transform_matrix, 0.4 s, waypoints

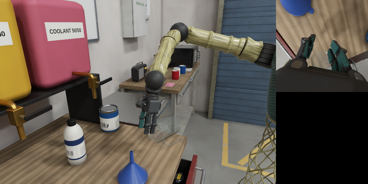R 822 -142 1042, 19 2 -98, 14 -99 0, 50. Camera 1057 621 1496, -24 -91 -33, -96 26 -3
matrix: 0.971 0.144 0.191 0.822 0.141 -0.990 0.025 -0.142 0.192 0.003 -0.981 1.042; gripper: 0.050

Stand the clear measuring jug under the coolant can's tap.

matrix: 0.903 0.341 -0.261 0.811 0.377 -0.921 0.100 -0.136 -0.206 -0.189 -0.960 1.040
